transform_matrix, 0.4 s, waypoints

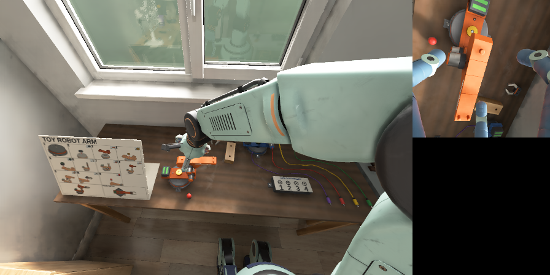R 359 304 225, 20 26 -94, 97 -20 15, 101, tips 0 -59 147, 51 29 147, -51 29 146. Base. Camera 52 215 724, 62 4 -78, 6 -100 0
matrix: 0.147 0.969 0.201 0.359 0.945 -0.197 0.260 0.304 0.292 0.151 -0.944 0.225; gripper: 0.101; thumb: 0.000 -0.059 0.147; index: 0.051 0.029 0.147; middle: -0.051 0.029 0.146
base: 0.000 0.000 0.000

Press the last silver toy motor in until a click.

matrix: 0.004 0.994 0.114 0.360 0.997 -0.013 0.075 0.303 0.076 0.113 -0.991 0.216; index: 0.050 0.029 0.147; middle: -0.051 0.030 0.146
